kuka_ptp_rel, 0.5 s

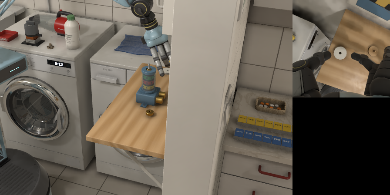R joints -54 41 -30 83 25 37 75, 793 477 1023, 39 17 -91, 52 -85 6, 58, tips 0 -42 166, 30 125 157, 0 40 168, -30 124 157. Torso joints 461. Base. Camera 1459 -909 1799, -41 74 -53, 87 50 2

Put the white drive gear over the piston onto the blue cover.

PTP_REL {A1 0.14, A2 0.51, A3 0.31, A4 0.04, A5 0.21, A6 -0.57, A7 -0.07}
